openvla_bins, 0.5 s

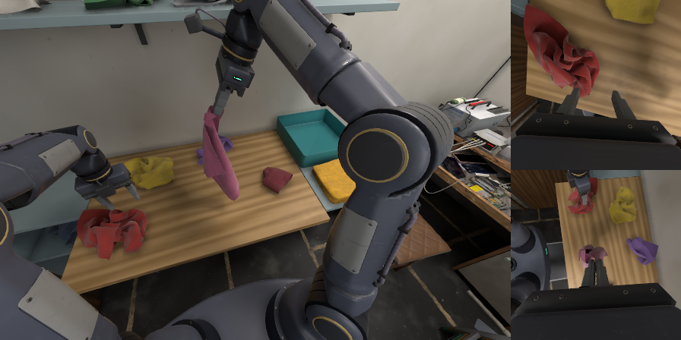R -91 -148 450, -43 62 66, -22 -78 59, 2. L -403 94 570, 0 68 73, 86 -37 34, 60. Base. Camera 1422, 0 -68 -73

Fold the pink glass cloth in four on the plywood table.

128 128 128 128 128 128 2 128 128 128 128 128 128 140 128 128 128
